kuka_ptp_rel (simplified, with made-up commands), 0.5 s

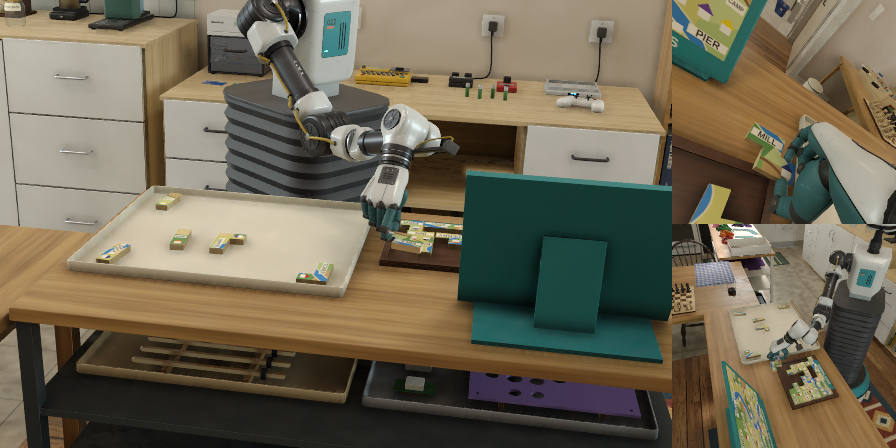R joints 47 1 64 -31 -87 58, 624 -339 54, 0 1 -100, 46 -89 -1, 13, tips 16 27 107, 17 65 109, 6 45 62, -10 43 55, -22 42 51. Torso joints 282. Base. Camera 1796 -1545 708, -69 63 -35, 66 75 3

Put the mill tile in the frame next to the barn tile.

PTP_REL {A1 -0.07, A2 -0.04, A3 0.19, A4 -0.06, A5 -0.09, A6 -0.04}
GRIP(0.0)
SET_base({forward -4.2, left -32.8, turn_left 8.99})
